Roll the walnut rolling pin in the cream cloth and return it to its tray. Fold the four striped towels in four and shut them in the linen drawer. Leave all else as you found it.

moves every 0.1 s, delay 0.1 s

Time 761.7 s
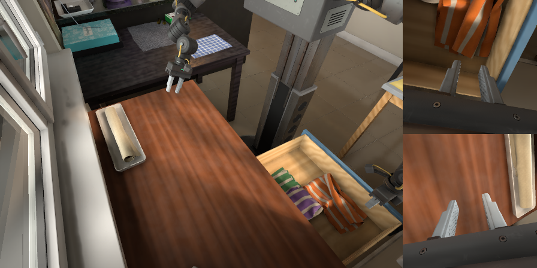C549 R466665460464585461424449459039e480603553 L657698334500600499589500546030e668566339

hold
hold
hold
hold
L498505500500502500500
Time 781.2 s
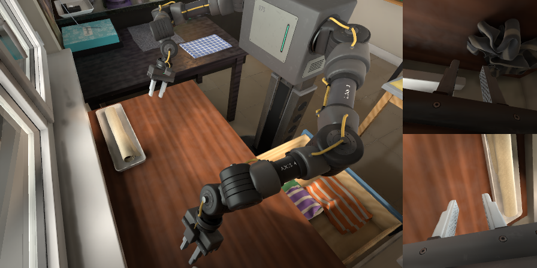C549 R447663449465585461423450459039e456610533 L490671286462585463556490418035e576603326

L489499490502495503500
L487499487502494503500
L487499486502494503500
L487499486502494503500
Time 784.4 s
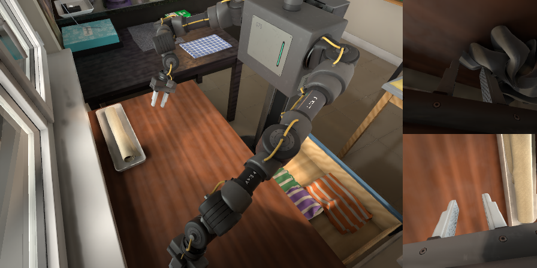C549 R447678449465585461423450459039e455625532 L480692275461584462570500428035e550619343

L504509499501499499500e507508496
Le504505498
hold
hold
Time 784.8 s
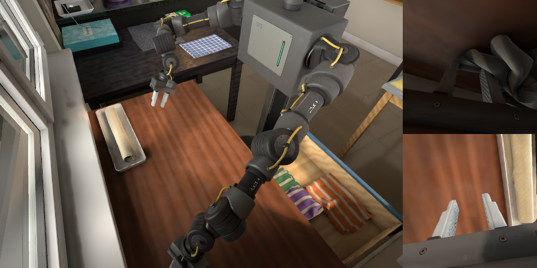C549 R447678449465585461423450459039e456625533 L479696275461584462570500429035e551621343

hold
hold
hold
hold
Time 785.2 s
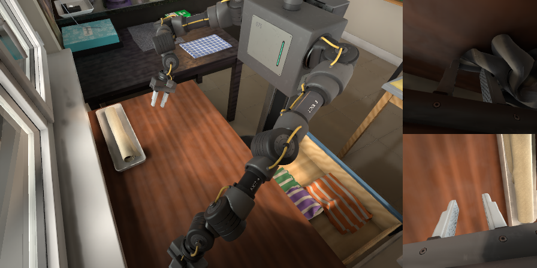C549 R447678449465585461423450459039e456625533 L479696275461584462570500428035e551621343

L500500500
R500502501 L500501500
R500503500 L500503500
R500503500e500504500 L500504500e501505500
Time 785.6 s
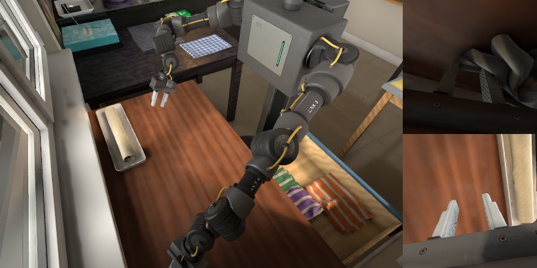C549 R447678449465585461423450459039e456625533 L479696275461584462570500428035e551621343

R500503500e500505500 L500504500e501506499
R500503500 L501505500
R499499499e500498500 L500500500e500498501
hold
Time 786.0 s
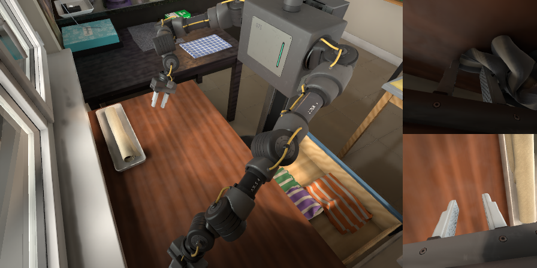C549 R447679449465585461423450459039e456627533 L479696275461584462570500428035e551623343

L500501500
hold
hold
hold
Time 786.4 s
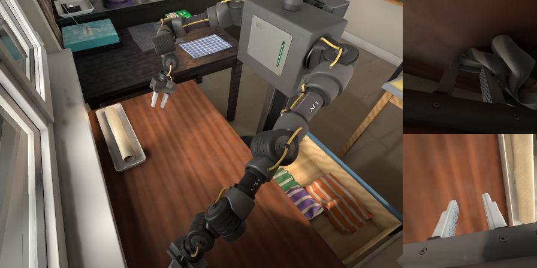C549 R447679449465585461423450459039e456626533 L479696275461584462570500428035e551622343

L500501499
L500502499500500500496
hold
L499503500
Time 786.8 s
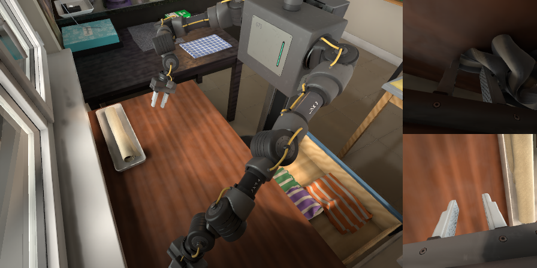C549 R447679449465585461423450459039e456626533 L479696275461584462570500428032e551622343

hold
L500503500500500500496
hold
L500503500501500500496
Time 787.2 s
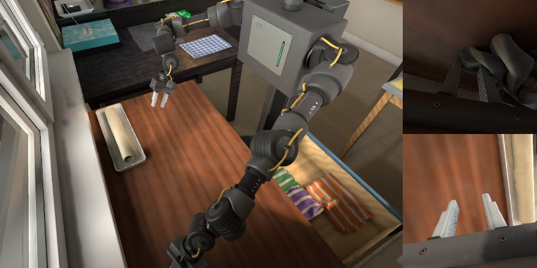C549 R447679449465585461423450459039e456626533 L479696275461583461570500428027e551622343

hold
L500503500500500500497
hold
L501504500500500499495
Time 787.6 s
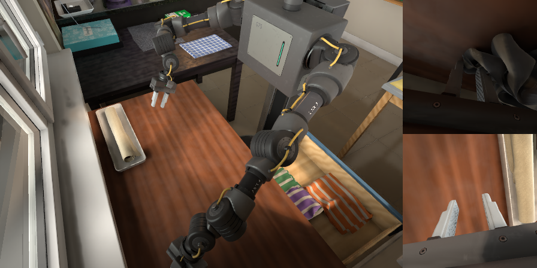C549 R447679449465585461423450459039e456626533 L478696275460583462570501428021e551622343

hold
L501504500501500500497
hold
hold
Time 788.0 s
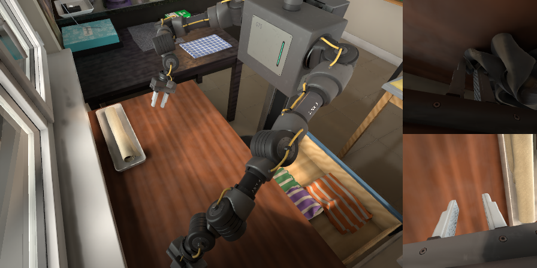C549 R447679449465585461423450459039e456626533 L478696275460583462570501428014e551622343

L501504499500500499500
hold
hold
L501503500500500499495e503503498
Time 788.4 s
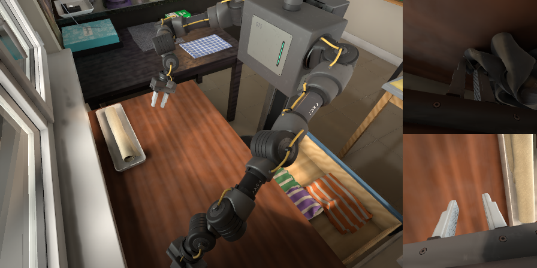C549 R447679449465585461423450459039e456626533 L478696274460583462570501428014e551623343

L502502501500500499493
hold
L502502500e506506497
Le505505498
